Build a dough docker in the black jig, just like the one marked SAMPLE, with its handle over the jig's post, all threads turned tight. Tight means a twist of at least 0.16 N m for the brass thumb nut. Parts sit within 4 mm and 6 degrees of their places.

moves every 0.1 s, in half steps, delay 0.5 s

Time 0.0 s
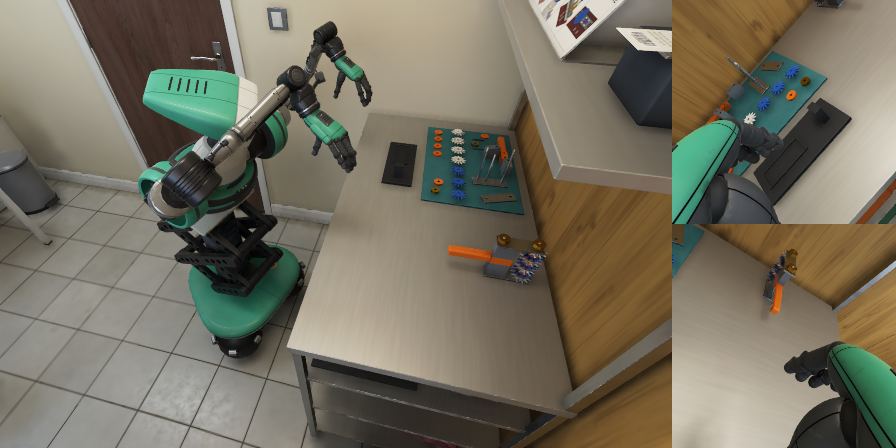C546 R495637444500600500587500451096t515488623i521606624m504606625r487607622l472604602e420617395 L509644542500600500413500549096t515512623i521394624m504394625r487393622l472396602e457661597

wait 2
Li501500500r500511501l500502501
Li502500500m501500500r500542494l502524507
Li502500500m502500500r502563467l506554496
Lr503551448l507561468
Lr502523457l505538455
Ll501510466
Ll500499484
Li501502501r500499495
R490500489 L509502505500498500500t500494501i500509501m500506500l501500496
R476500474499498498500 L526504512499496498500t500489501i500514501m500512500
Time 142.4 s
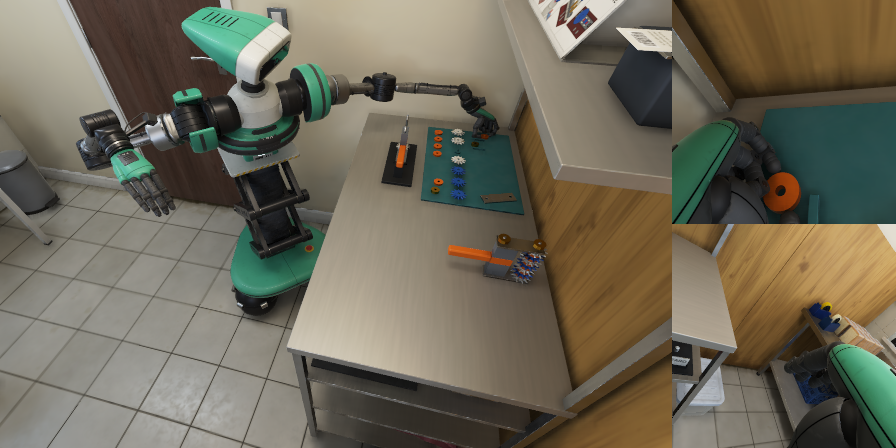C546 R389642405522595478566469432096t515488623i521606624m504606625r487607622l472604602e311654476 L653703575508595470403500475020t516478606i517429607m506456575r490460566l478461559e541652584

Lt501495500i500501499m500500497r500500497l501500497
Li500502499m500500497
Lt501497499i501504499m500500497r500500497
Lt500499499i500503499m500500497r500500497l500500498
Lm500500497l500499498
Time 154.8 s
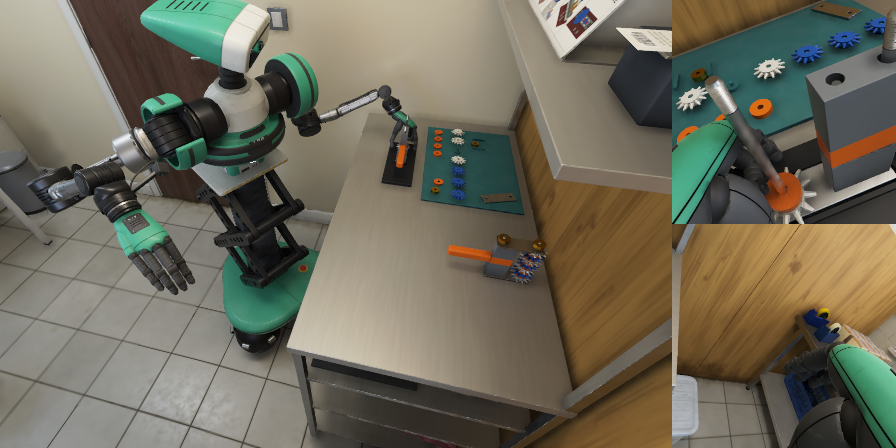C546 R416641352522595479567469433096t515488623i521606624m504606625r487607622l472604602e322640415 L564698551490594466402498522062t515505625i515399625m506457573r490460564l478460556e466682572

hold
L500488500
R501498502 L500470500
R502498504 L500444500l501500500
L501418502
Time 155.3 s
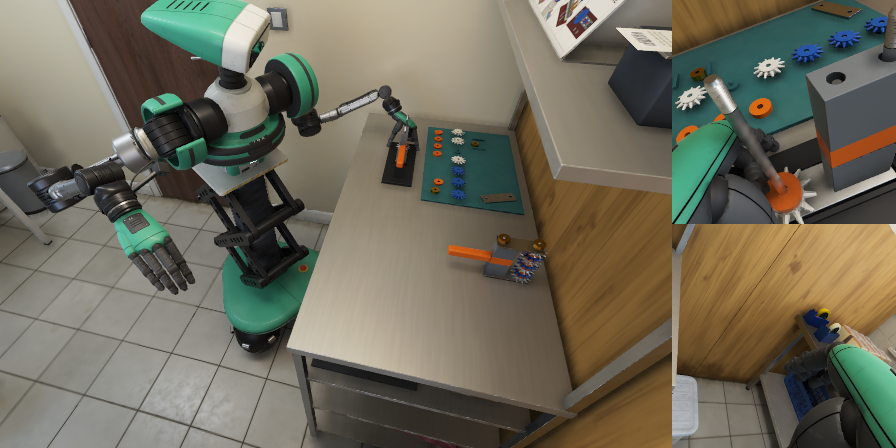C546 R416641352522595479567469433096t515488623i521606624m504606625r487607622l472604602e322640415 L564698551490594466402497522072t515513623i515394624m506457575r490460566l478460559e466682572

L498400501
L500392500
L502392490498502501500t500490502i500505502
L506396475498506501500t500484502i500511502
L511412450498512501500t500485501i500511502
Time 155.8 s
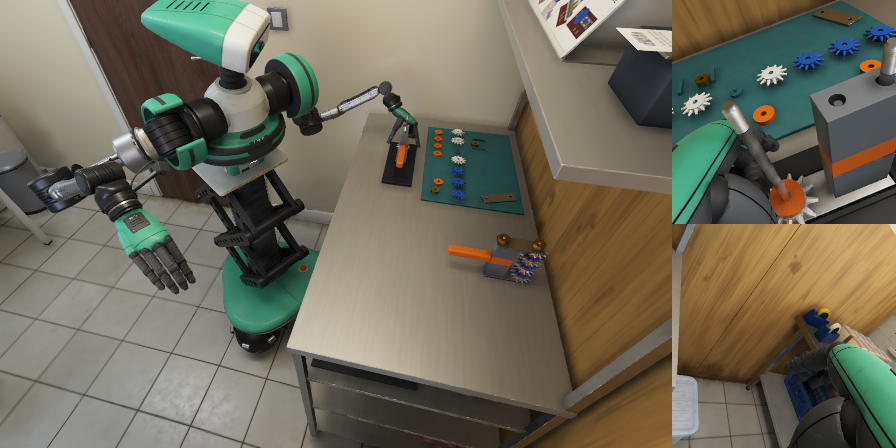C546 R416641352522595479567469433096t515488623i521606624m504606625r487607622l472604602e322640415 L564690551490594466402498522072t515513623i515394624m506457575r490460566l479461559e470680574

L516432423498516501500t500491500i500511500
L520450408498518501500t500499500i500503500m500500499r500500499
L520458404497518499500t500494500i500508500m500500497r500500497l500500498e557456503
L517466416497516499500t500499500i500502500m500499500r500501500l500500501
L512476437497512499500t500498500m500500501r500500501l500500501
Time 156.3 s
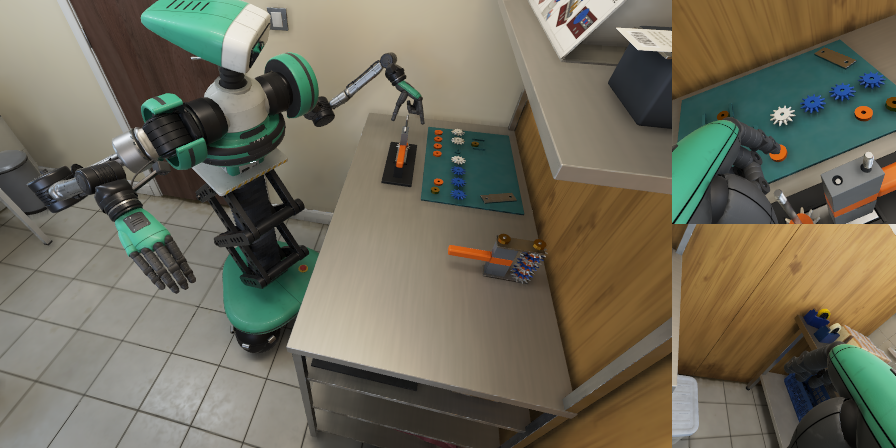C546 R416641352522595479567469433096t515488623i521606624m504606625r487607622l472604602e322640415 L564662547489593466403498524056t515501625i515403626m506457575r490460566l479461559e485671579

L508486461t500494500i500505500m500500498r500500499l500500499
L503494483498502501500t500499500i500501500m500500501r500499500l501500500
Lt500495500i500506500m500500499r500500498l500500499
Lt500505500i500497500m500500502r500500501l500500501
hold
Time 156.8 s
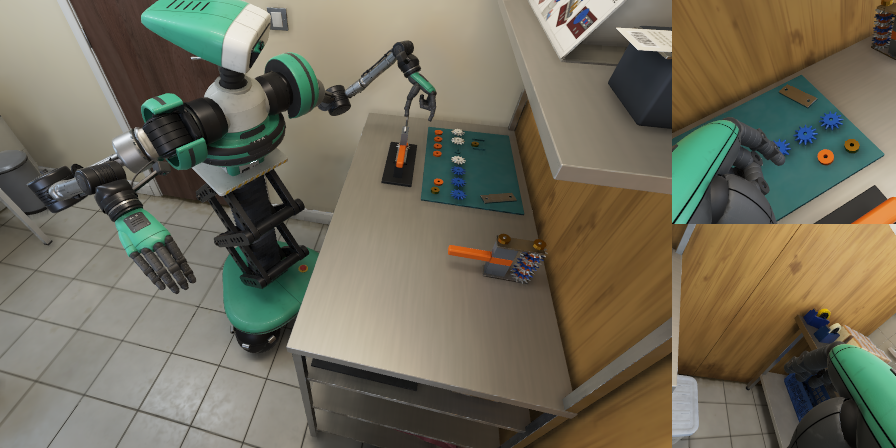C546 R416641352522595479567469433096t515488623i521606624m504606625r487607622l472604602e322640415 L569650525484593467408498539044t515493625i515412626m506456573r490460565l479461559e499661580

R500498500498500501500 L500498500499500498500
R498496501e503508496 Le505506497
Re505518493 L501496502e512510497
Re509526487 Le518516496
Re512530483 Le520518495
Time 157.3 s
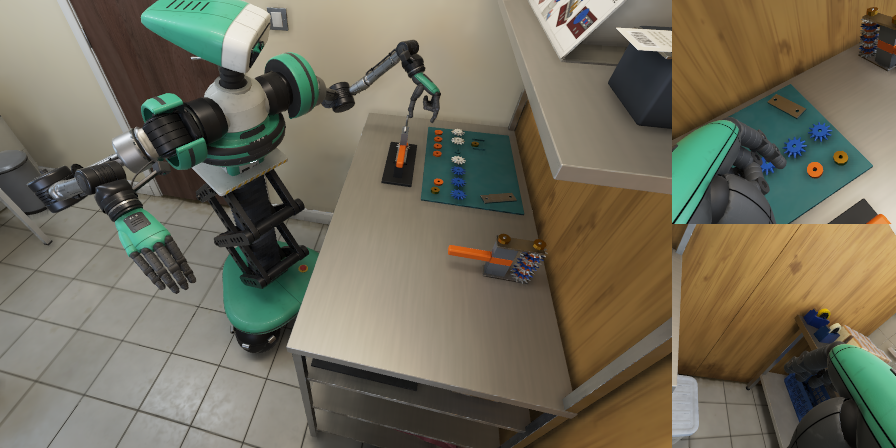C546 R416641352522595479567469433096t515488623i521606624m504606625r487607622l472604602e322640415 L569649522483593467408498540041t515492625i515414626m506456574r490460565l479461559e500660580

Re513534480 L499500498e522522494
R500498500e514534478 Le523520493
Re514532478 Le523520493
R500498500e513526480 L500498500e522516494
R500500500e511520486 Le515512495
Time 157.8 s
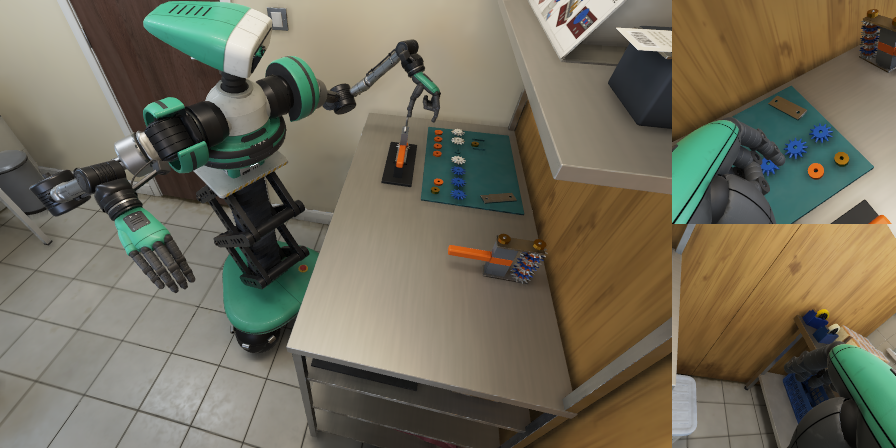C546 R416641352522595478568469433096t515488623i521606624m504606625r487607622l472604602e324645413 L570649522484593467408498540046t515495625i515412626m506456574r490460566l479461559e503663579

Re506514490 L500502500e510508497
hold
hold
hold
hold
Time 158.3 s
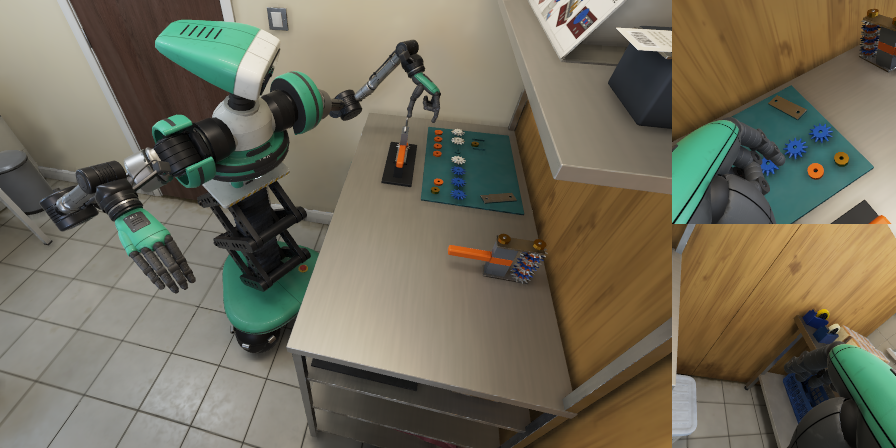C546 R416641352522595478567469433096t515488623i521606624m504606625r487607622l472604602e327652408 L570649521484593467408498540046t515495625i515412626m506456574r490460566l479461559e508668578

L500500500
L500500500 B500500501
B502500509
B506501523
B510502538
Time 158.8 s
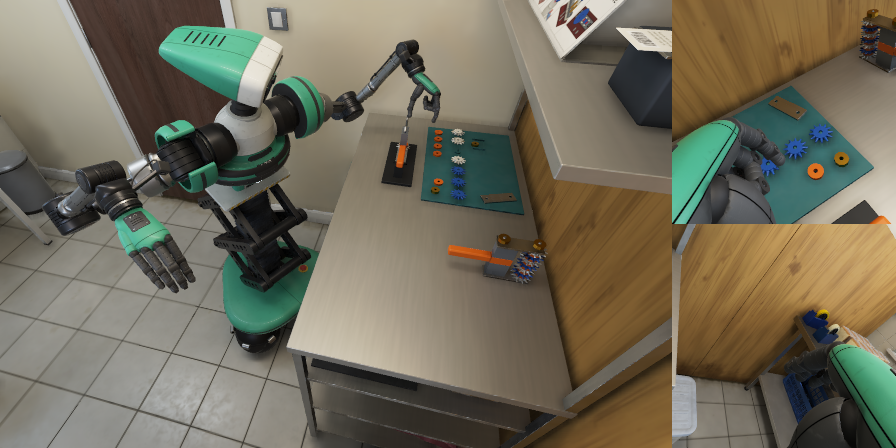C546 R416641352522595478567469433096t515488623i521606624m504606625r487607622l472604602e328653408 L570649521484593466408498540046t515495625i515412626m506456574r490460566l479461559e508668578

B512503551
B515503562
B517504570
B518504574
B517504574
B516504571
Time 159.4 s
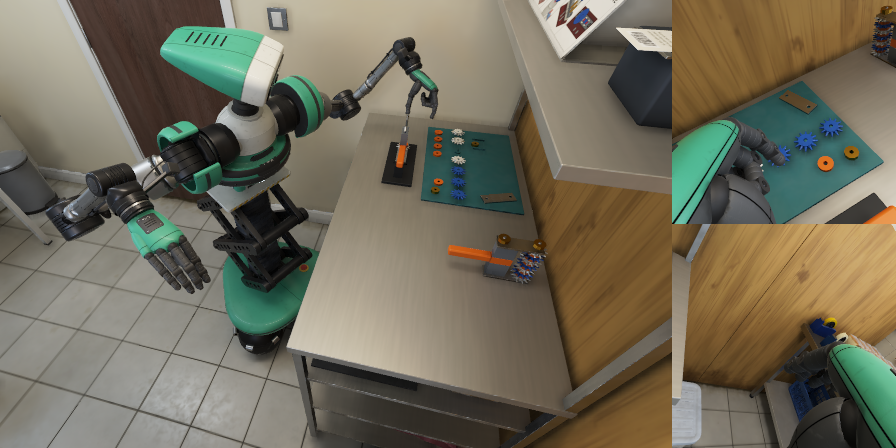C546 R430641351524595480572469439096t515488623i521606624m504606625r487607622l472604602e340653398 L569649532487593465406499533046t515495625i515412626m506456574r490460566l479461559e503668585

B515504564
B513503554
B510502542
B506501527
B503500512
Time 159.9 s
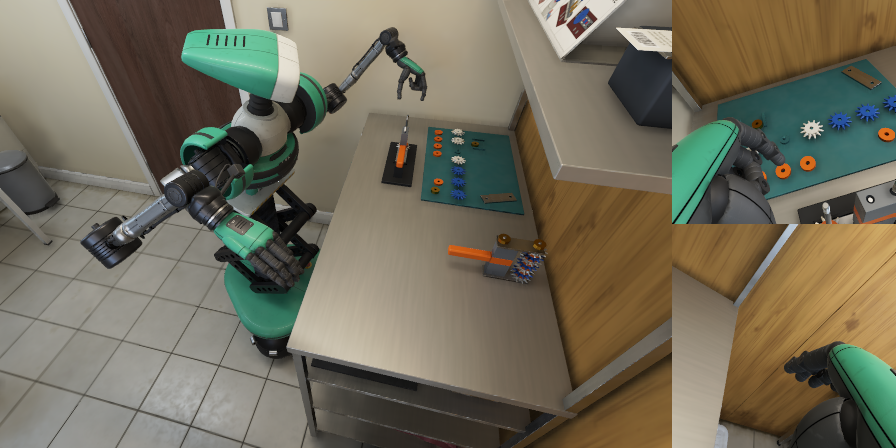C546 R475641356528595486586469459096t515488623i521606624m504606625r487607622l472604602e377653377 L564649566496593463400498508046t515495625i515412626m506456574r490460566l479461559e485668600

hold
hold
hold
hold
L514502487500504500500
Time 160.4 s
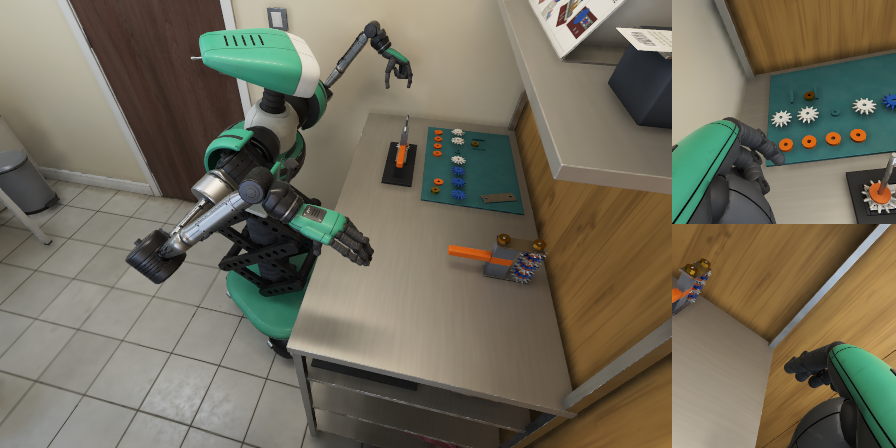C546 R501641364530595491591469473096t515488623i521606624m504606625r487607622l472604602e397653371 L556650586501593463400498492046t515495625i515412626m506456574r490460566l479461559e475669606

L526504467500510500500
L544508448497518499500
L558510432497524499500
L568512420497526499500
L571514417496528497500
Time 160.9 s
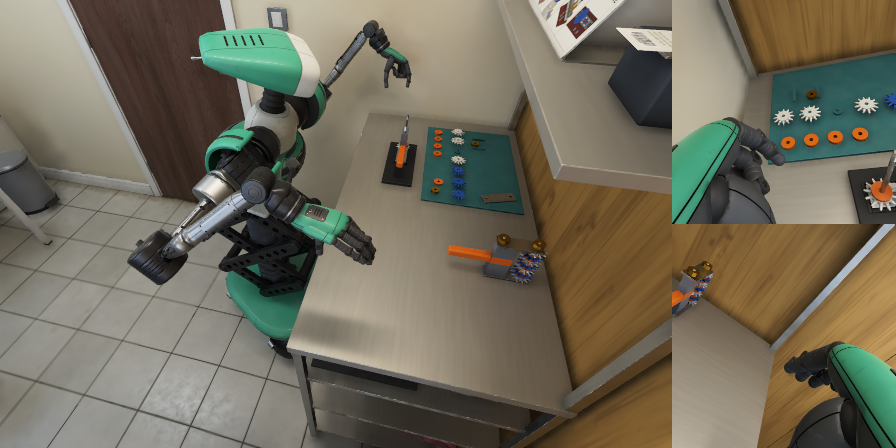C546 R501641364530595491591469473096t515488623i521606624m504606625r487607622l472604602e397653371 L556649586501593463400498492046t515495625i515412626m506456574r490460566l479461559e476668606

L570514415495528498500
L572514414495528498500
L572518414496526497500
L571522417496524497500
L570530420496522500500e561394461
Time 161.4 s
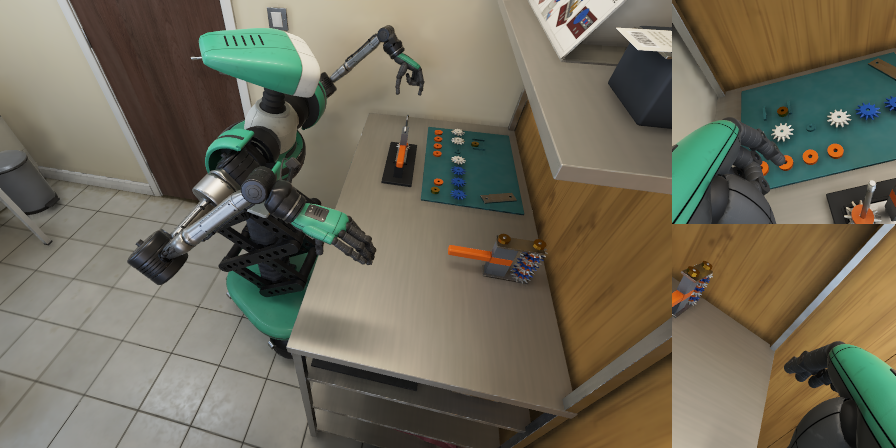C546 R501641364530595491591469473096t515488623i521606624m504606625r487607622l472604602e397653371 L570652569494592462401498511046t515495625i515412626m506456574r490460566l479461559e484657608

L569536422496518500500e570416446
L566548421496516497500e573446440
L564552427498512496500
L561560428497510499500
L556566433497506499500
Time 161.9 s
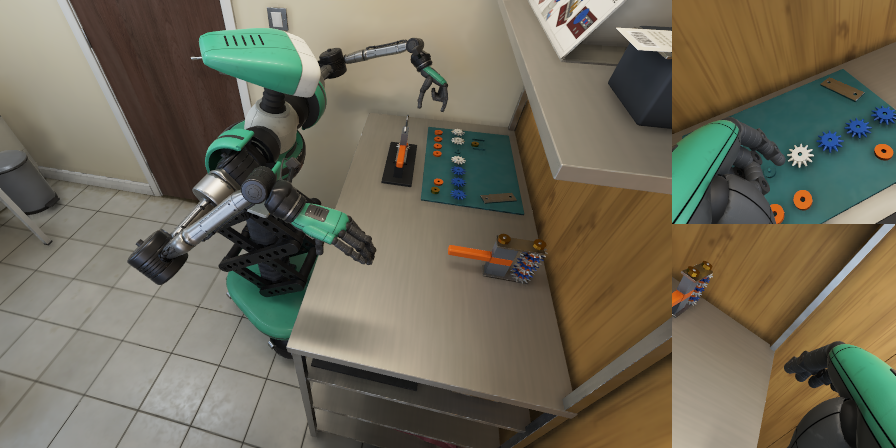C546 R501641364530595491591469473096t515488623i521606624m504606625r487607622l472604602e397653371 L588657548485591463406499535046t515495625i515412626m506456574r490460566l479461559e497628604

L552570437
L546570444499502498500
L535558458
L524542471
L513520485499498498500
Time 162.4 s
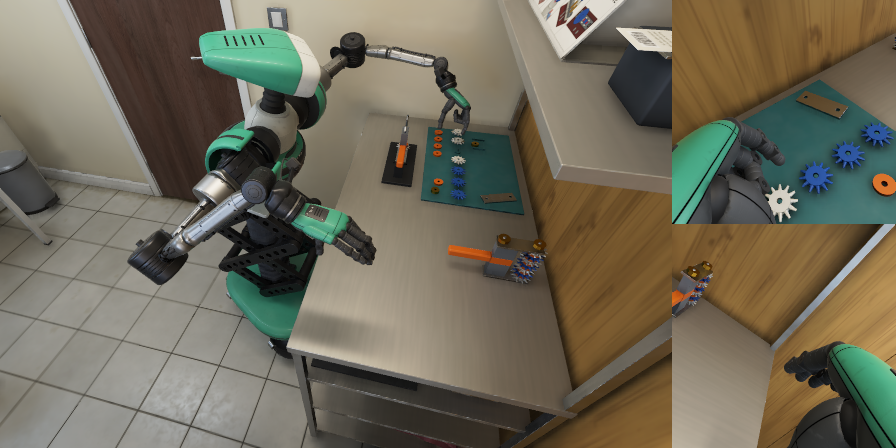C546 R501641364530595491591469473096t515488623i521606624m504606625r487607622l472604602e397653371 L604671529479591463412499547046t515495625i515412626m506456574r490460566l479461559e516620587

hold
hold
L500500500
L499502498
L495512494
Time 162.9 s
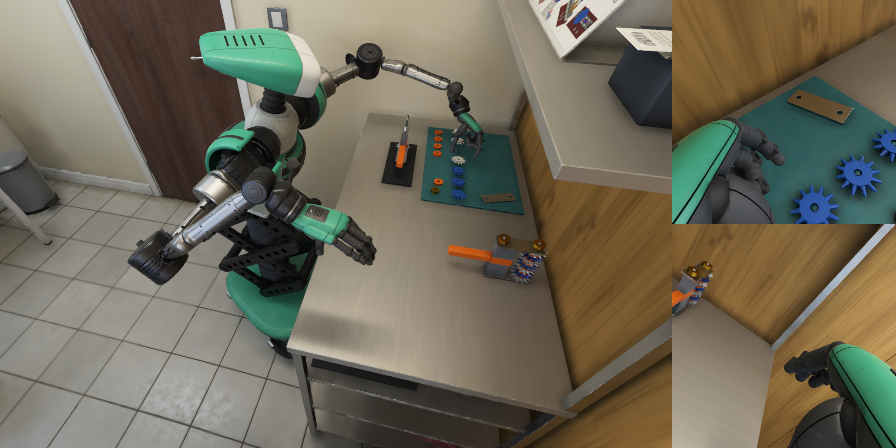C546 R501641364530595491591469473096t515488623i521606624m504606625r487607622l472604602e397653371 L614686518479591464413499549046t515495625i515412626m506456574r490460566l479461559e526625576

L491524491
L489538487
L489544486
L489540487
L495532494
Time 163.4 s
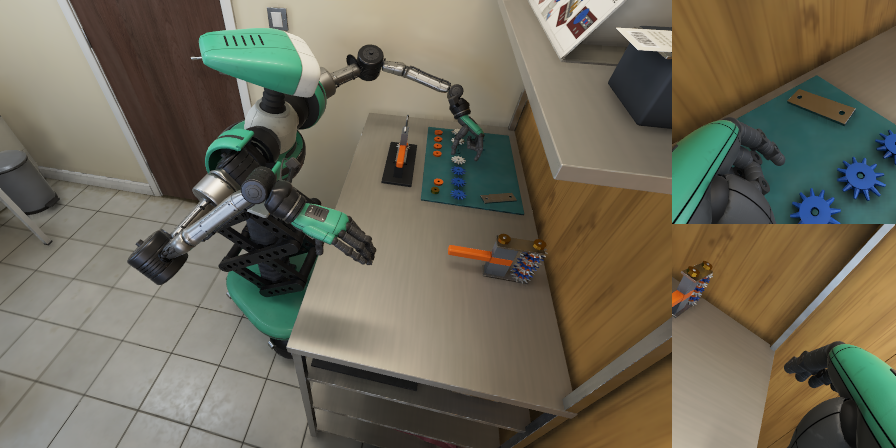C546 R501641364530595491591469473096t515488623i521606624m504606625r487607622l472604602e397653371 L614686517480591463413500548046t515495625i515412626m506456574r490460566l479461559e526625577

L496526497
L499522498
L500514500
hold
hold
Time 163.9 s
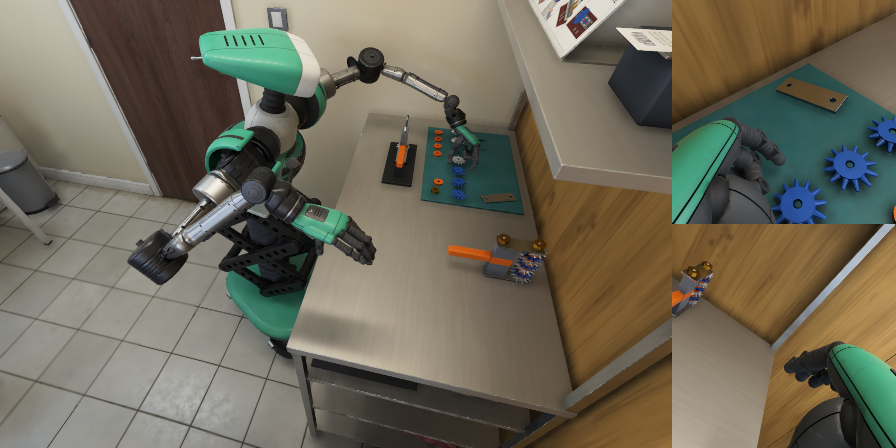C546 R501641364530595491591469473096t515488623i521606624m504606625r487607622l472604602e397653371 L611696514479591463413500549046t515495625i515412626m506456574r490460566l479461559e526629577

Li500501500
Lt500498500i500503500
hold
Lt500498500i500503500
Lt500498500i500503500
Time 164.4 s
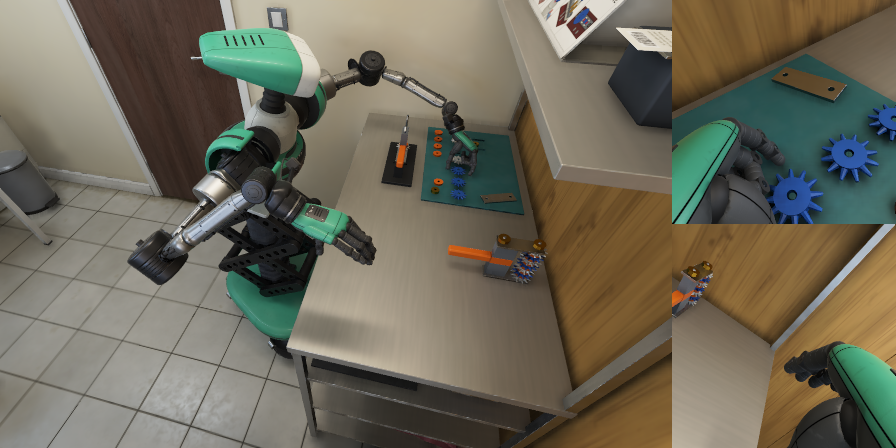C546 R501641364530595491591469473096t515488623i521606624m504606625r487607622l472604602e397653371 L611700514480591463413500549045t515495625i515413626m506456574r490460566l479461559e527630576

Lt500498500i500503500
Lt500498500i500504500
Lt500498500
Lt500498500i500504500
Lt500497500i500505500
Li500505500
Lt500497500i500506500
Lt500497500i500506500
Lt500496500i500503500
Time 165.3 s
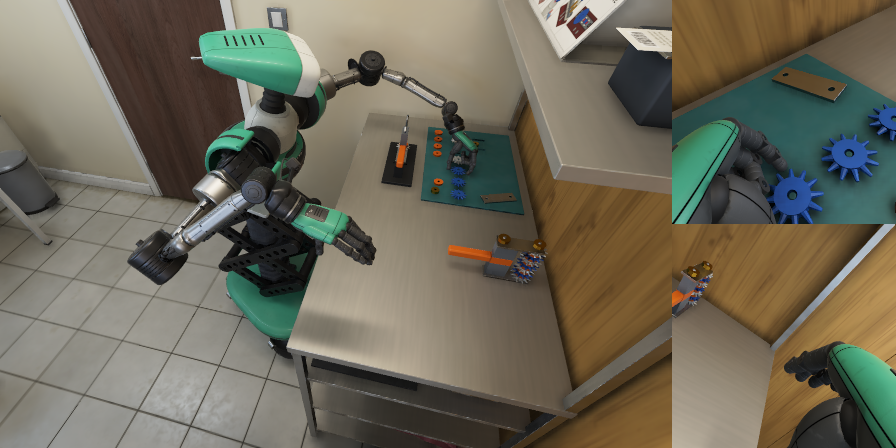C546 R501641364530595491591469473096t515488623i521606624m504606625r487607622l472604602e397653371 L611700514480591463413500549037t515491625i515420626m506456574r490460566l479461559e527630576

Lt500497500i500504499m500500499
Lt500493499i500508498m500500497r500500497l500500498
Ll501500497
Lt501492499i501510498m500500497r500500497
Lt500492499m500500497r500500497l501499498
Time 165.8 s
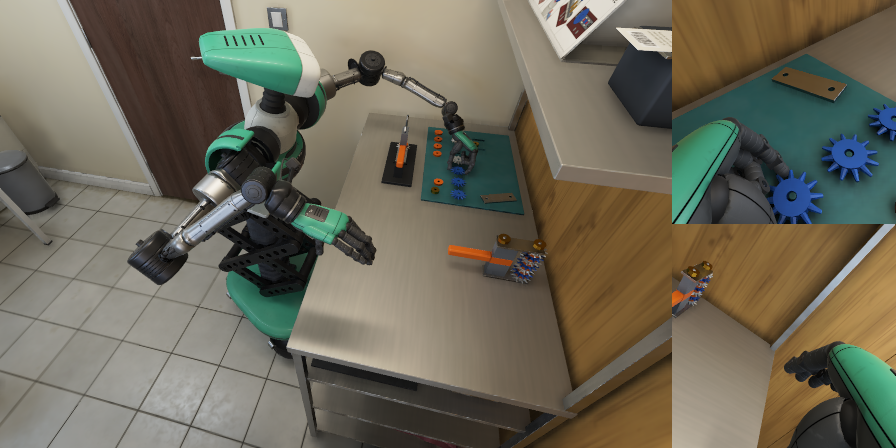C546 R501641364530595491591469473096t515488623i521606624m504606625r487607622l472604602e397653371 L611700514480591463413500549031t515488625i515426626m506456574r490460566l479461559e527630576

Lm500500497r500500497l500500498
Lm500500497r500500497l500500498
L498498501m500500497r500500497l500500498
L497486504
L493472508m500500497r500499498l500499498
L481456520
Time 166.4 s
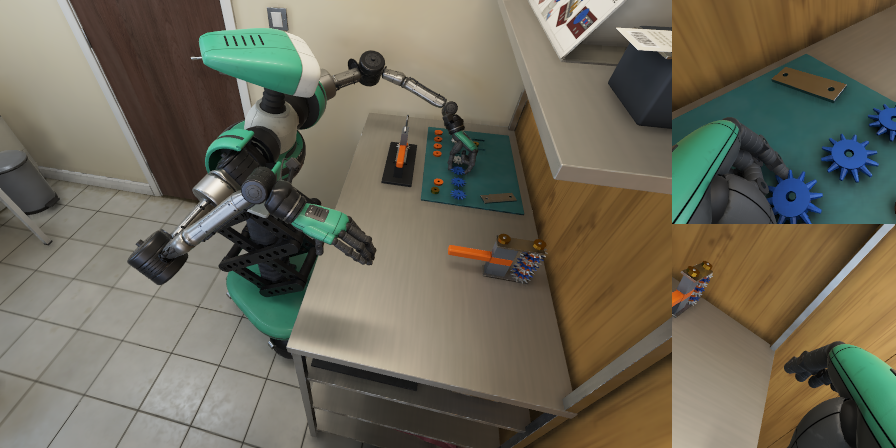C546 R501641364530595491591469473096t515488623i521606624m504606625r487607622l472604602e397653371 L611700514479591463413500549029t515486624i515429625m506456570r490460562l479460556e527630576

L466442534
L455428544m500499499r499499499l500499499
L450420549
L447418552
L448418554
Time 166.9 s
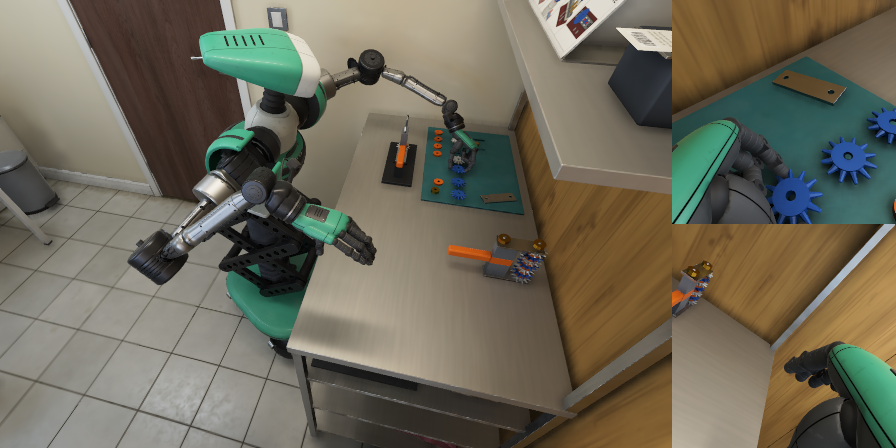C546 R501641364530595491591469473096t515488623i521606624m504606625r487607622l472604602e397653371 L610696515480591463413500548028t515486624i515429625m507456565r491459558l479460553e525628579

L447418555
L446420557501498502500
L441428562501492502500
L435436567501488502500
L430446572501480502500
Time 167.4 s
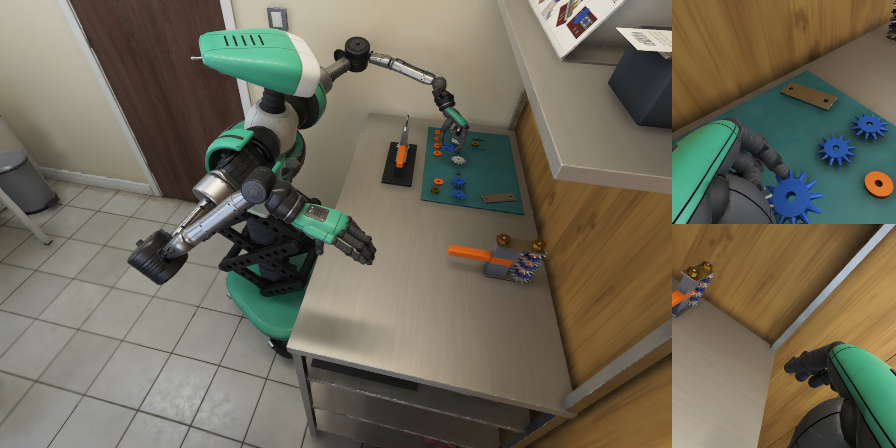C546 R501641364530595491591469473096t515488623i521606624m504606625r487607622l472604602e397653371 L598677527480591463412500548029t515486624i515429625m507455564r490458557l478458552e510622594

L429456574501474502500
L430476576501474502500
L433494572501476502500
L447512557501484502500
L466522536
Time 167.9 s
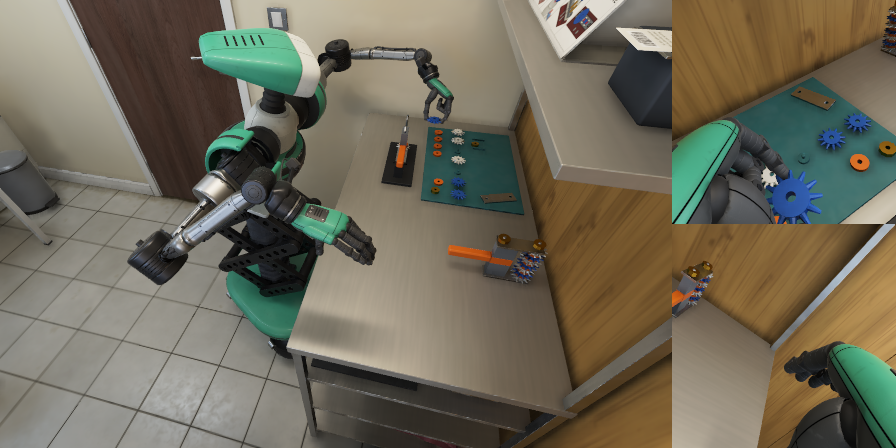C546 R501641364530595491591469473096t515488623i521606624m504606625r487607622l472604602e397653371 L583658543483591461409500541029t515486624i515429625m507455564r490458557l478458552e492637607

L485520519
L495508507
hold
hold
L497504484503500501500
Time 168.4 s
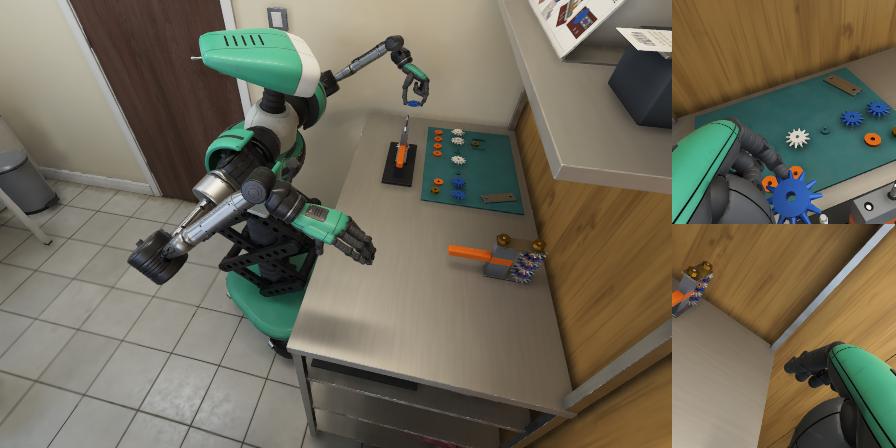C546 R501641364530595491591469473096t515488623i521606624m504606625r487607622l472604602e397653371 L568655559491590458402501522029t515486624i515429625m507455564r490458557l478458552e482663607

L493508468505500502500
L492510460507500501500
L492510464
L495510476503500501500
L497510490
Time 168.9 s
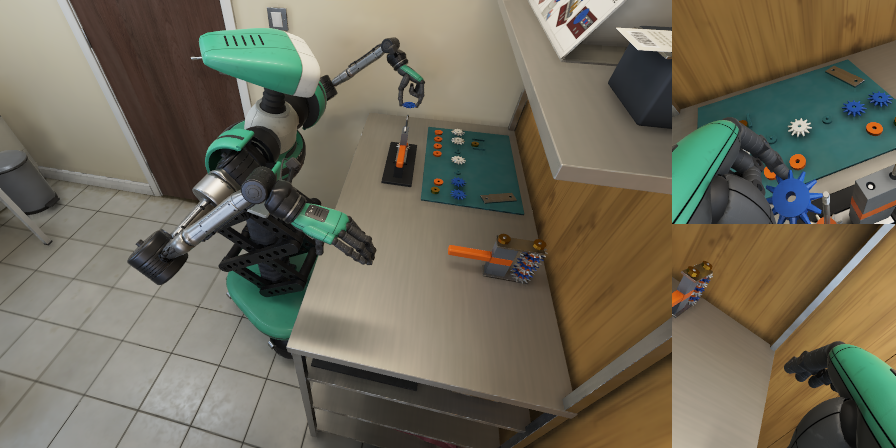C546 R501641364530595491591469473096t515488623i521606624m504606625r487607622l472604602e397653371 L566657560491591459403500523029t515486624i515429625m507455564r490458557l478458552e482664607

L499510498
L500510500
L500512500
L500512500
L500508500
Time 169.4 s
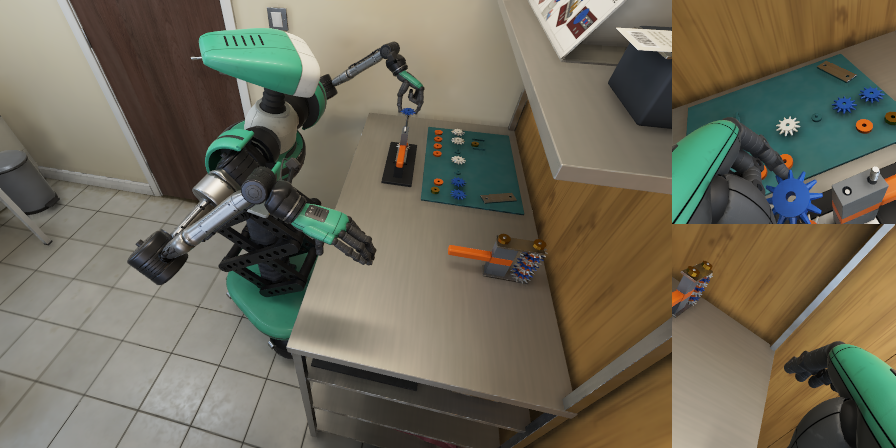C546 R501641364530595491591469473096t515488623i521606624m504606625r487607622l472604602e397653371 L565660552490592463403498523029t515486624i515429625m507455564r490458557l478458552e482663607

hold
hold
hold
L498514501
L498532501
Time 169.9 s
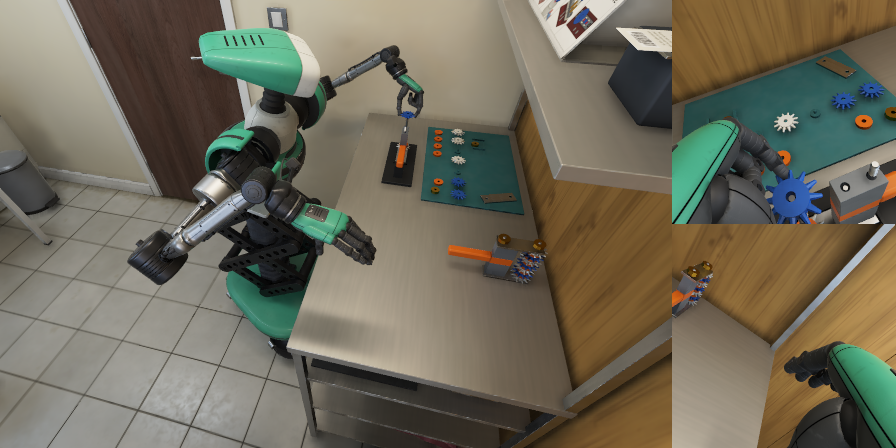C546 R501641364530595491591469473096t515488623i521606624m504606625r487607622l472604602e397653371 L564663552490592463403498523029t515486624i515429625m507455564r490458557l478458552e481664606

L501554502
L501568502
L499576503e467532492
L499578503e465528492
L499572503
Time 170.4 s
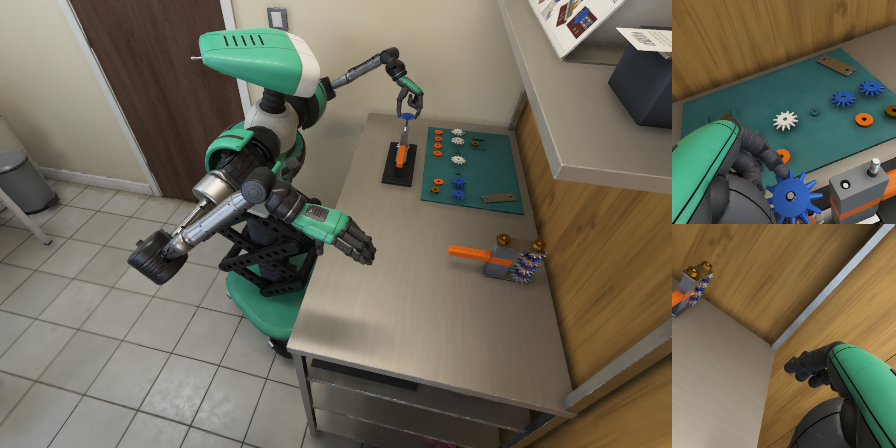C546 R501641364530595491591469473096t515488623i521606624m504606625r487607622l472604602e397653371 L564666552490592463403498523029t515486624i515429625m507455564r490458557l478458552e480666606

L499564503
L499548503
L499530503
L499514503
hold
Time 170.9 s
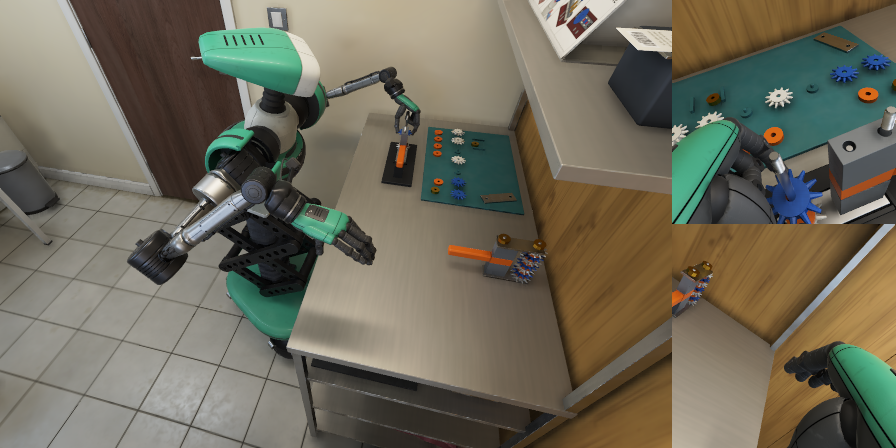C546 R501641364530595491591469473096t515488623i521606624m504606625r487607622l472604602e397653371 L564686552489592463403498523029t515486624i515429625m507455564r490458557l478458552e472674604

hold
hold
Li500506500r500499500
Lt499500501i499497502m500500501
Lt499510502i499481502m500501505r500500502l501501501
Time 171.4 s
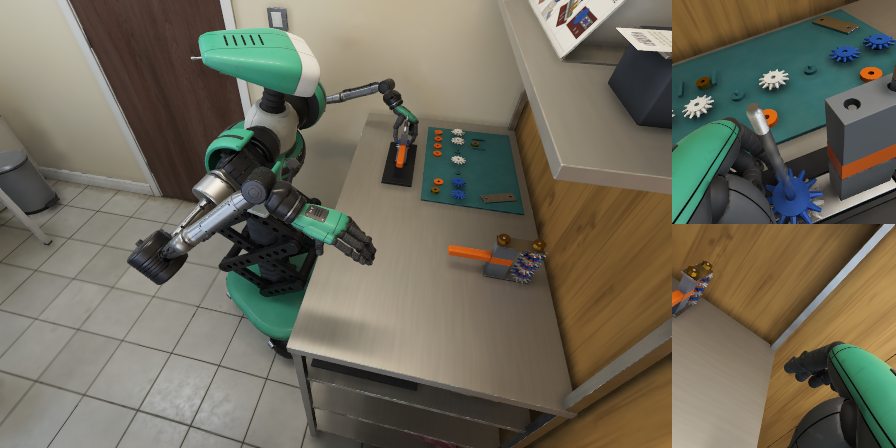C546 R501641364530595491591469473096t515488623i521606624m504606625r487607622l472604602e397653371 L564693552489592463403498523028t516486624i515429625m507455564r490458557l478458552e470677602

Lt499522500i500473499m500502508r500501504l501502503
Lt500522498i501472496m500501508r500502507l501503504
Lt500516497i501484497m500500506r500501506l500501505
Li500492498r500501505
Lr500500502l500500503
Lr500500502
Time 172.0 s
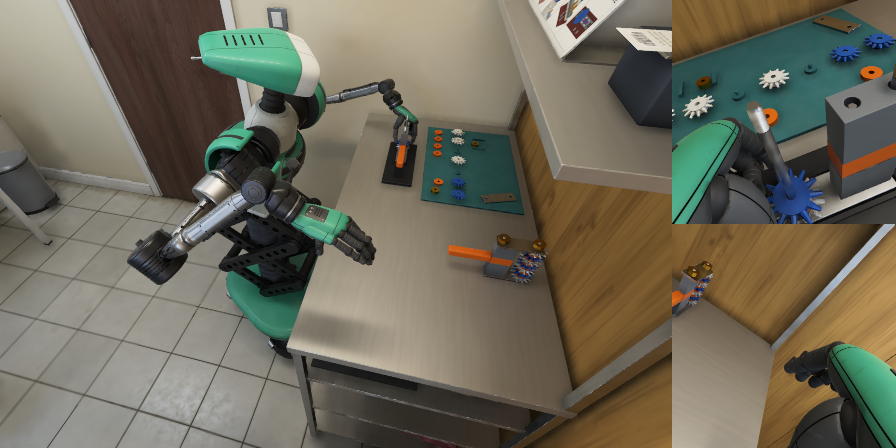C546 R501641364530595491591469473096t515488623i521606624m504606625r487607622l472604602e397653371 L564693553489592463403498523040t515492626i514417628m507456567r490458558l479459552e470677603

L500490500r500500501
L500470500
L500444500l500500501
L500418500
L502398499
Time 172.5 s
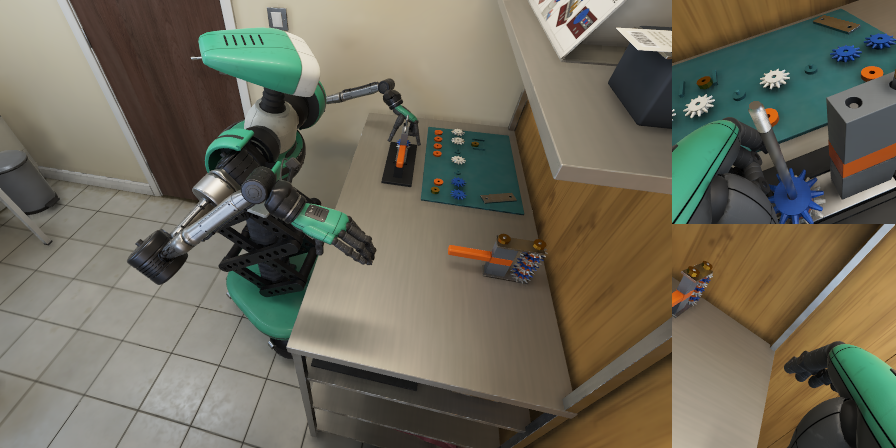C546 R501641364530595491591469473096t515488623i521606624m504606625r487607622l472604602e397653371 L564693553489592463403498523071t515512623i515396624m506457574r490460565l479461558e470677603

L504390500502502499500
L521396497502506499500t500495501i500505501
L546404493502510499500t500489501i500511501
L572424492504516498500t500488501i500512500
L592448489504522498500t500489499
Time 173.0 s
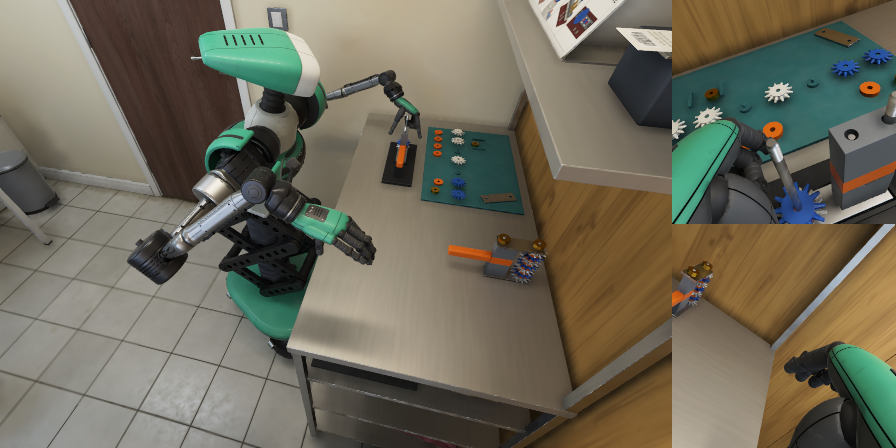C546 R501641364530595491591469473096t515488623i521606624m504606625r487607622l472604602e397653371 L564680553490592463403498523071t515512623i515396624m506457574r490460566l478461560e476671605

L604478490505524496500t500490493i500508490e553330481
L609504492504522494500t500488486i501511483e559356456
L598540491504518494500t501489484i501510484e568416447
L576572492502514495500t500494492i500502496
L546600498500508496500t500496497i500502499m500500499r500500499l501500499
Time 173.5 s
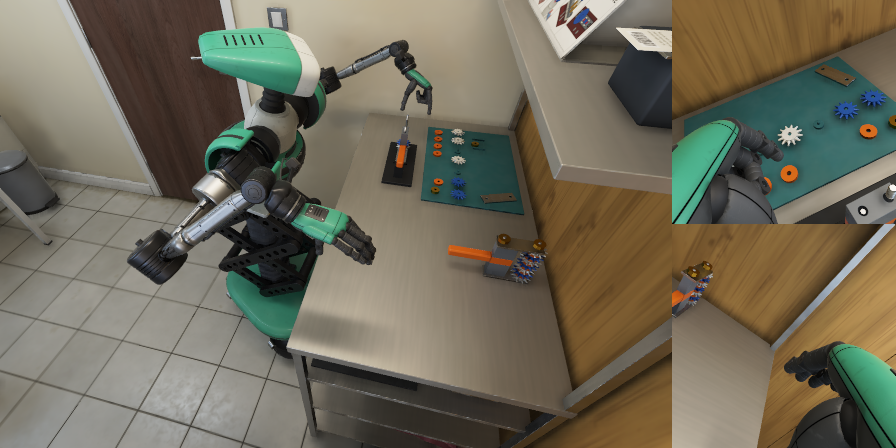C546 R501641364530595491591469473096t515488623i521606624m504606625r487607622l472604602e397653371 L575656552487593466405498532052t515501624i515409626m506457574r490460566l478461560e491642608

L521612501t500499498i500501498m499500500r500500499l501500500
L505614502501500497500t500501501i500500499
L499612503t500498499i500502499m500500498r500500499l500499499
L498596501t500501500i500499500m501500500r500500501l500499500
L498572501t500498499i500502499m500500499r500500499l500500499
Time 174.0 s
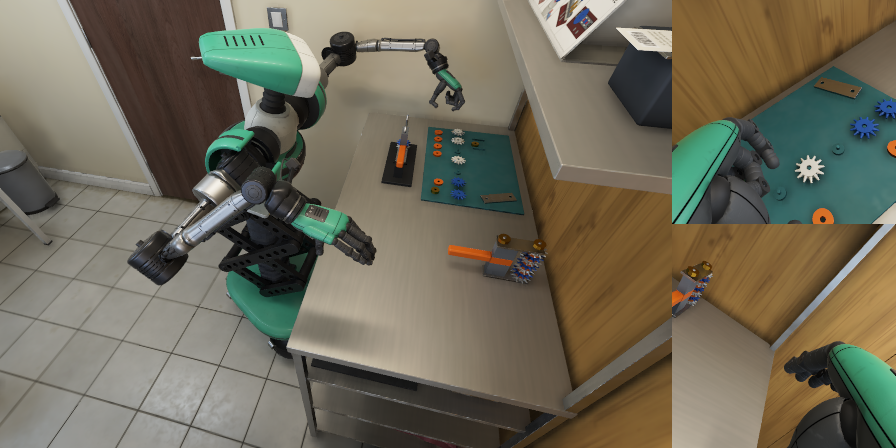C546 R501641364530595491591469473096t515488623i521606624m504606625r487607622l472604602e397653371 L599663549484595473412499548031t516485609i516421611m506457574r490460566l478461560e505621597

L501544502t501495498i501504498m500500497r500500497l500500497
hold
L500502500t500502500i500500499m500500502r500500502l500500502
Lt500502500i500498501r500500502l500501502
Lr500500502l500500502
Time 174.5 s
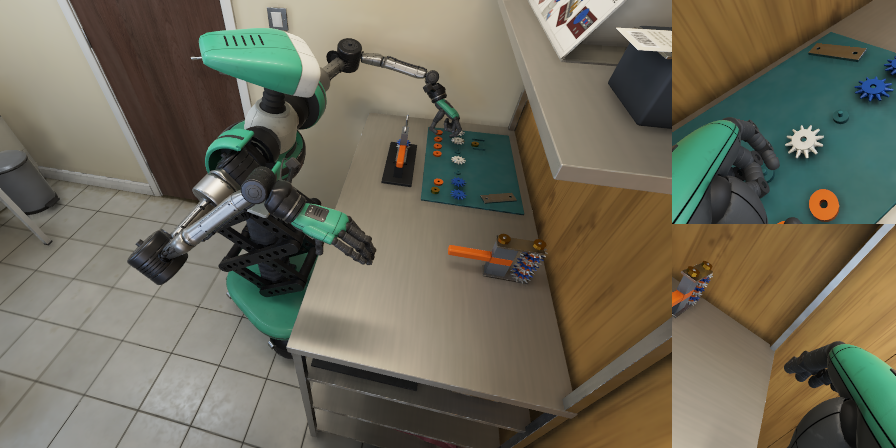C546 R501641364530595491591469473096t515488623i521606624m504606625r487607622l472604602e397653371 L600690549485595473413500549029t516484608i516423608m506457573r490460566l479460559e508628597

L498504496500502500500r500500501l500500501
L495508494500508500500
L491516486500518500500
L490522478500526500500
L488528475500528500500
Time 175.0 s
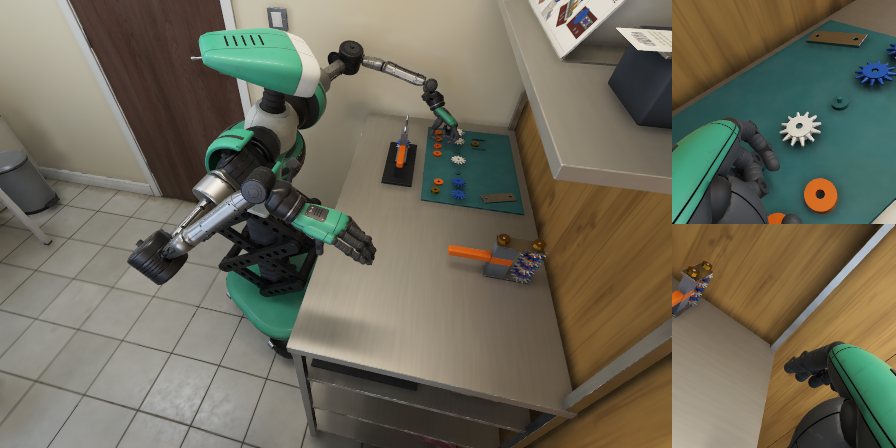C546 R501641364530595491591469473096t515488623i521606624m504606625r487607622l472604602e397653371 L600694550485595473413500549026t516482607i517425607m506457574r490460565l478461559e508628597

L487526477500524500500
L490526485500518500500
L494526492499510498500
L498522496
hold
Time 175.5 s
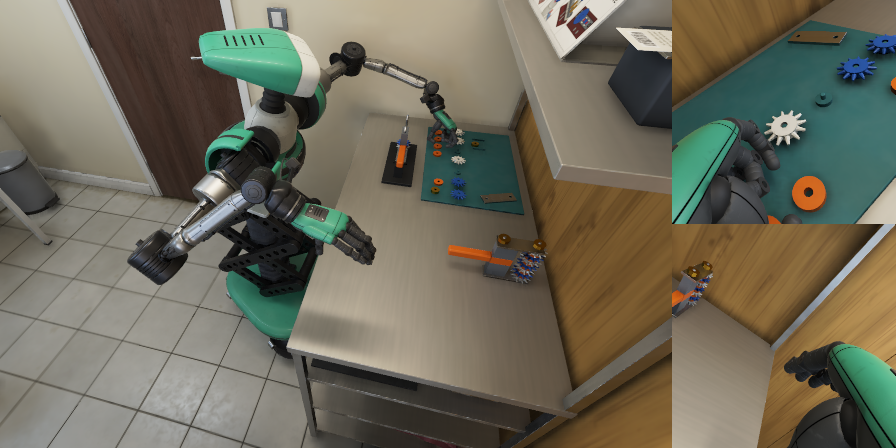C546 R501641364530595491591469473096t515488623i521606624m504606625r487607622l472604602e397653371 L598698546481595476421500561026t516482607i517425608m506457574r490460566l478461560e512630594

L500502500500500500500
Lt500497500i500503500
Lt500495500i500505500
Li500505500
Li501505500
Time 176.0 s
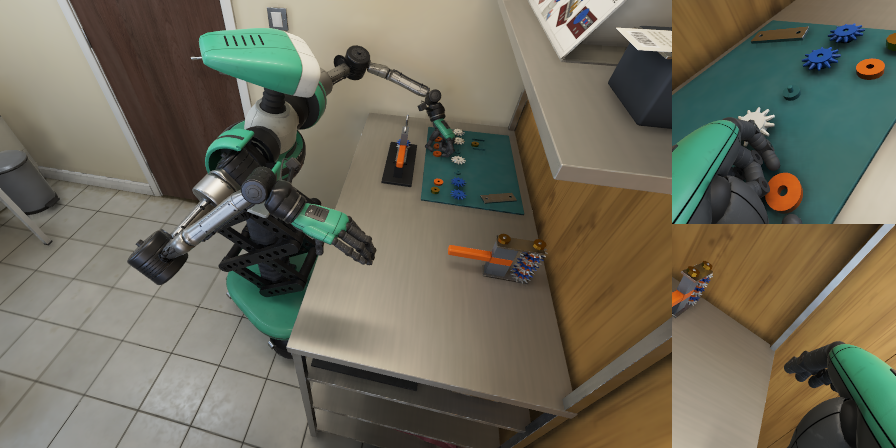C546 R501641364530595491591469473096t515488623i521606624m504606625r487607622l472604602e397653371 L596704543479595478428500569026t517482607i517425608m506457574r490460566l478461560e514631592

Li501505500
Li501505500
Lt500497500i500505500
Lt499500500i500501500
Lt500498499i500502498m500500498r500499499l501500499
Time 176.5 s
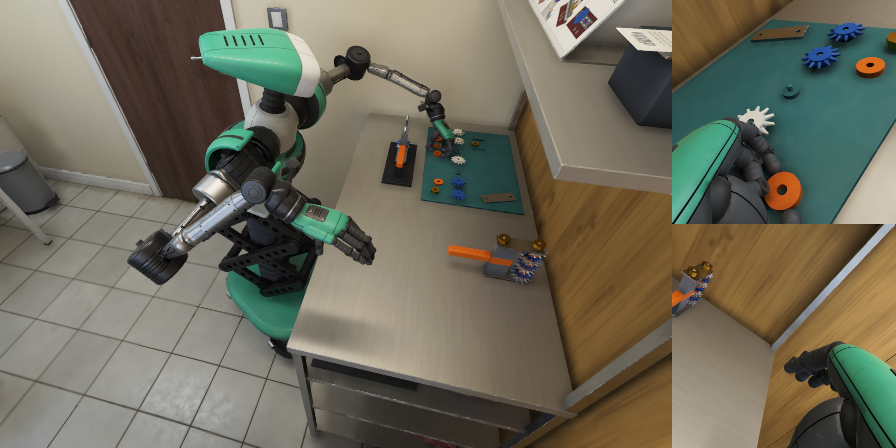C546 R501641364530595491591469473096t515488623i521606624m504606625r487607622l472604602e397653371 L596705543479595478428500569019t517478606i517430608m506457574r490460566l478461560e514631592

Lt500497499i501503498m500500497r500500497l501500497
Lt500496499i501504498m500500497
Lm500500497r500500497l501500497
Lm500500497r500500497l501500498
Lt500499499i500503499m500500497r500500497l500500498
